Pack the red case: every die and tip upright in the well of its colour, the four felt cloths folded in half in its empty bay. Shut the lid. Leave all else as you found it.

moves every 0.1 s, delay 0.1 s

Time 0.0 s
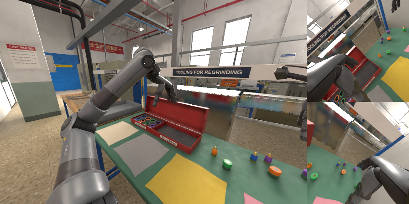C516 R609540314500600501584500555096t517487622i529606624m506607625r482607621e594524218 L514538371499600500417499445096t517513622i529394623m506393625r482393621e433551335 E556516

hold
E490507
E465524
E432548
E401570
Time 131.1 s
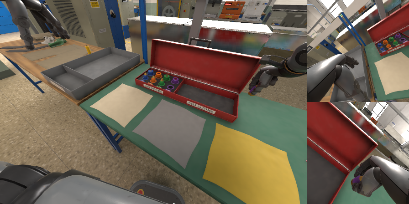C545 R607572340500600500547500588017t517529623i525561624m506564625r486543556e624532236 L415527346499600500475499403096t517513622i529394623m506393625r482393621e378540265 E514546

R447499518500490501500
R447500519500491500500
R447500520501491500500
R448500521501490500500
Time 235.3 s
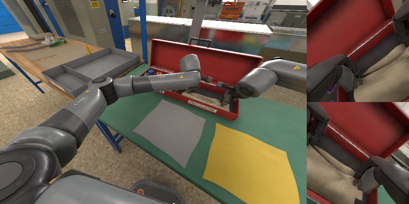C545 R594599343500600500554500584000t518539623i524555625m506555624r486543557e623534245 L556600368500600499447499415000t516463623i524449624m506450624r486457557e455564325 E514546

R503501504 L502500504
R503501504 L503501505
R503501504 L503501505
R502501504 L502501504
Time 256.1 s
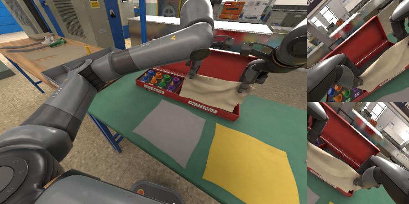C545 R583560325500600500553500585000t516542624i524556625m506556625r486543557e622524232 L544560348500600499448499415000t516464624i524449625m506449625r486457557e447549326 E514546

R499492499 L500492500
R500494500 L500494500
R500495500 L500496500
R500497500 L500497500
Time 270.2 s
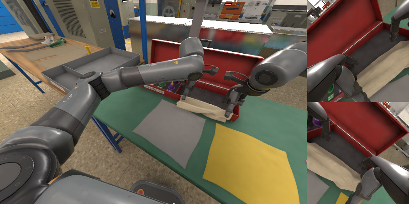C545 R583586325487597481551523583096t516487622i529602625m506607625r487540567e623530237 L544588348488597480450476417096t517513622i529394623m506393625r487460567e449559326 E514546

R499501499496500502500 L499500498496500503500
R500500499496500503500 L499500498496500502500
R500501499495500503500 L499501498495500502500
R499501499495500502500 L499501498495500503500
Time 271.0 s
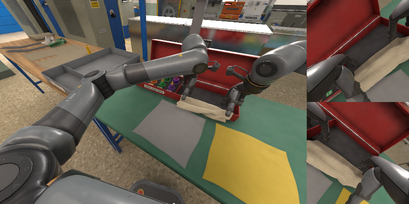C545 R582587324480593470549536579096t516487622i529602625m506607625r487540567e623531241 L543589346481593468452463421096t517513622i529394623m506393625r487460567e452558326 E514546

R499502499495500502500 L499502499496500503500
R500503499495500502500 L499504499497500502500
R499508499 L498508498498500501500
R499512498 L498512497499500501500
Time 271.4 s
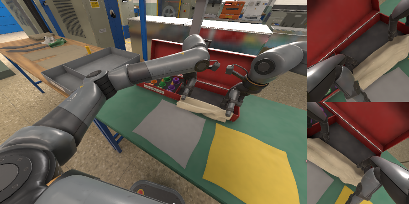C545 R582589323478591464548542577096t516487622i529602625m506607625r487540567e623532243 L542590346478590464453457423096t517513622i529394623m506393625r487460567e454558326 E514546

R499512498 L499511498
R500508499 L499508499
R500505500 L499505499
R499503500
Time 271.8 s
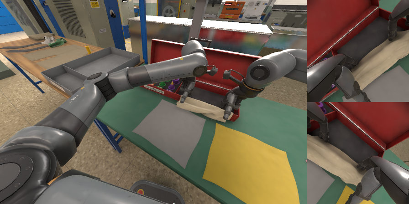C545 R581593323478591464548542577096t516487622i529602625m506607625r487540567e623533243 L542594345477590463453457423096t517513622i529394623m506393625r487460567e453560326 E514546

L500501500
hold
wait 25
L500498500
L500496500
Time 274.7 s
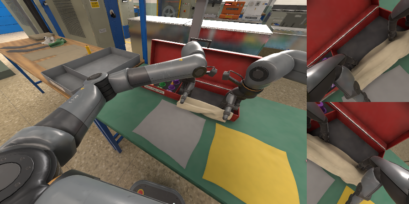C545 R581593323478591464548542577096t516487622i529602625m506607625r487540567e623533243 L542595345477590463453457423096t517513622i529394623m506393625r487460567e453560326 E514546

L500493500
L500491500
R500500499 L499492498
R500501499 L497495495
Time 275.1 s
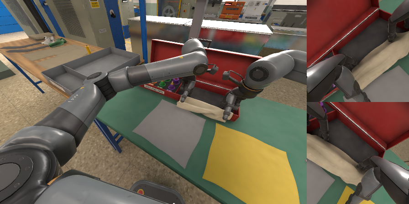C545 R581593323478591464548542577096t516487622i529602625m506607625r487540567e623533243 L542591345478590463453457423096t517513622i529394623m506393625r487460567e453559326 E514546

L496499494
L496503494
L498507496
L499509499
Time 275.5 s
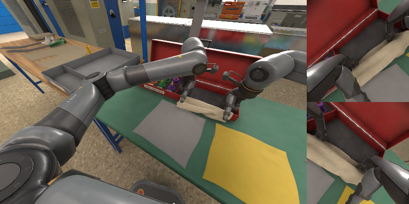C545 R581593323478591464548542577096t516487622i529602625m506607625r487540567e623533243 L540592343478590463453457423096t517513622i529394623m506393625r487460567e451560326 E514546

L500508500
L500506500
L500503500
L500502500
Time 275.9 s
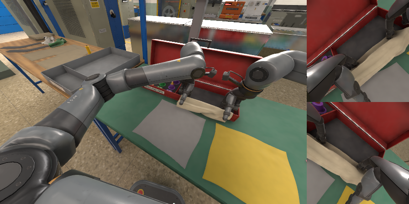C545 R581593323478591464548542577096t516487622i529602625m506607625r487540567e623533243 L540595343478590463453457423096t517513622i529394623m506393625r487460567e451561326 E514546

hold
R500501500
hold
hold
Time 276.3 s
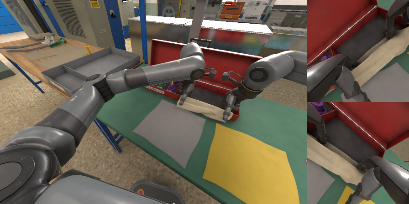C545 R581594323478591464548542577096t516487622i529602625m506607625r487540567e623533243 L540595343478591464453457423096t517513622i529394623m506393625r487460567e451561326 E514546

hold
R500500500500500501500
hold
R500501500
Rm500501499
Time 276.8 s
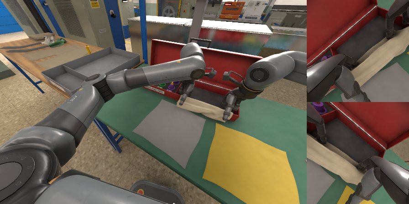C545 R581594323477591465548542577096t516487622i529602625m506607625r487540567e623533242 L540595343478591464453458423096t517513622i529394623m506393625r487460567e451561326 E514546

R499502500 Lm500498500
hold
R500501500
L500502500
Lm500498499
hold
Rm500501501
hold
Lm500498500
L500501500
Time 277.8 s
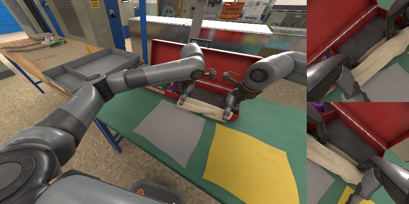C545 R581594323478591465548542577096t516487622i529602625m506607625r487540567e624533243 L540595343478591464453458423096t517513622i529394623m506393625r487460567e451562326 E514546

hold
hold
hold
Rm500502500
Lm500498501
hold
hold
hold
hold
Rm500502499
Lm500498499
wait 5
Rm500502500
Lm500497500
hold
hold
hold
hold
R501501501 L501502501
R502501502 L502501503
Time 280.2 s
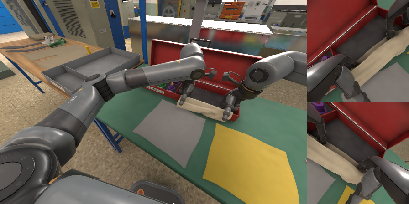C545 R581594323477591465548542577096t516487622i529602625m506607624r487540567e624533243 L541595343478591464453458422096t517513622i529394623m506393625r487460567e451562326 E514546

R502501504 L503501505
R503502506m500501501 L503502506
R504501507 L504502507m500498499
R505501508 L505502508
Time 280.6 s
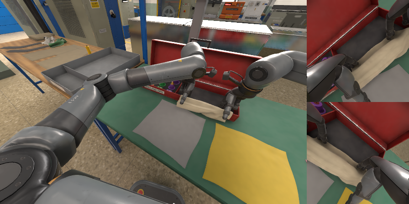C545 R583594325477591465548542577096t516487622i529602625m506606625r487540567e623533244 L542595345478591464453457423096t517513622i529394623m506393624r487460567e453561326 E514546

R505502508m500503500 L506502509
R505502508m500503499 L506501509m500498500
R505501508m500504499 L505501509
R506501509 L505502509
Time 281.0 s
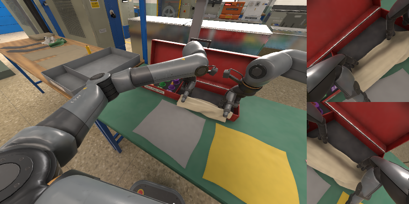C545 R584594328477591465548542577096t516487622i529602625m506606625r487540567e623534246 L544595349478590464453457423096t517513622i529394623m506392624r487460567e456560326 E514546

R505501508 L505502509
R505502508m500503499 L505502509
R505501508m500503499 L505502509m500498500
R505501509 L505502509
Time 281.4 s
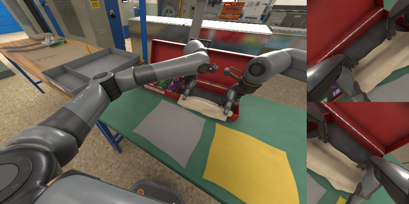C545 R587594331477591465548542577096t516487622i529602625m506607624r487540567e622534248 L546595352478590464453457423096t517513622i529394623m506393625r487460567e459559325 E514546

R505501509 L506502509
R505501508 L505502508
R504502507 L505502508
R504501507 L504502507m500497500
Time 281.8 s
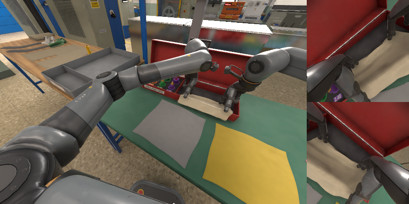C545 R588594334477591465548542577096t516487622i529602625m506608624r487540567e622535250 L549595356478590464453457423096t517513622i529394623m506394625r487460567e463558325 E514546

R504501505m500502500 L503501506
R503501504 L502502505
L502502503
R500502502 Lm500496499
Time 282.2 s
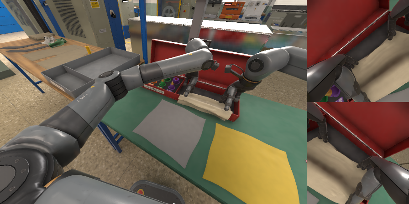C545 R590594336477591465548542577096t516487622i529602625m506608624r487540567e622535251 L550595358477591464453458422096t517513622i529394623m506394625r487460567e464558325 E514546

R500502501m500501500
hold
hold
Rm500501500
hold
hold
Lm500498500
hold
hold
hold
Rm500501500
hold
Lm500498500
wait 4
Rm500500501
hold
Lm500499500
hold
Rm500501499
hold
hold
hold
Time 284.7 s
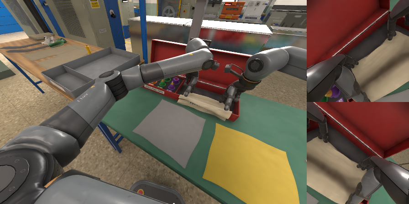C545 R590594336478591465548542577096t516487622i529602625m506607624r487540567e622535251 L550595358478591464453458422096t517513622i529394623m506393625r487460567e464558325 E514546

hold
hold
hold
hold
hold
hold
Rm500500501
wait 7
Rm500501500
hold
hold
hold
hold
Rm500501499
hold
hold
hold
R500499500500500500500t501503501i500499500m500496501 L500500500t500491502i500503501m500502500
R500498500t500508502i499494500m500490501 L500498499500500499500t500486502i499508501m500508500
R500495500501500499500t500511502i499490500m500487501 L500496499501500499500t500483501i499511501m500512500
R499492499502500499500t500511501m500488500 L499493499502500499500t500488500i499512500m500512500
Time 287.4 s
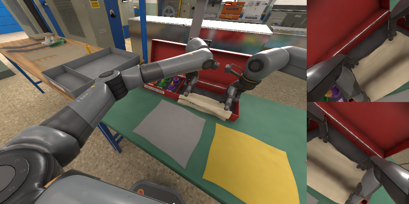C545 R590593336478591465548542577090t517492623i528597626m506601625r487540567e621535250 L550594357478591464453458422087t517503624i528400625m506398625r487460567e464558324 E514546

R498492498502500499500t500512500i499493499m500489500 L498491499502500499500t500490500i499512500m500512500
R499493498502500499500t500510500i499491500m500489500 L498492498502500499500t500488500i499512500m500512500
R499494498502500499500t500510500i499490500m500488500 L499495498502500499500t500485500i499512500m500512500
R499496498502500499500t500511500i499489500m500488500 L499497498502500499500t500486500i499512500m500512500
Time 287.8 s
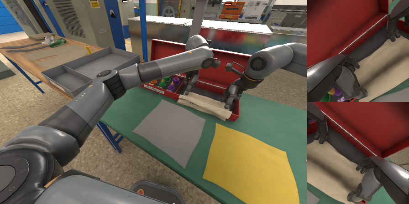C545 R589590335479592468549538579064t517506624i527586625m506586625r487540567e622534249 L549591357480592467452461421057t517488624i527415625m506413625r487460567e462557325 E514546

R499498498502500498500t500510500i499490500m500488500 L499498498502500499500t500490500i499512500m500512500
R499498499502500498500t500509500i499488500m500488500 L499498499502500498500t500499500i499511500m500512500
R498498499502500499500t500509500i499494500m500494500 L499498499502500498500t500498500i500505500m500505500
R499499498502500499500t500502500m500499500 L499499499502500499500t500498500i500503500m500505500
